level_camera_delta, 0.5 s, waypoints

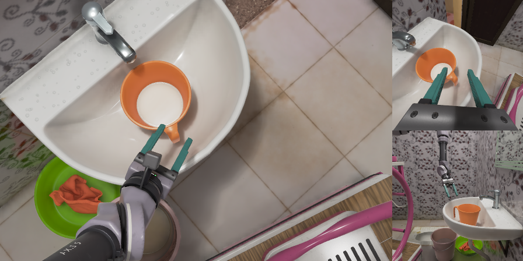R -42 772 98, 31 65 69, 89 7 -46, 50. Camera 1547, 0 99 14, 100 0 0

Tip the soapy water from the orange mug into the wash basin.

R505551540496498512500
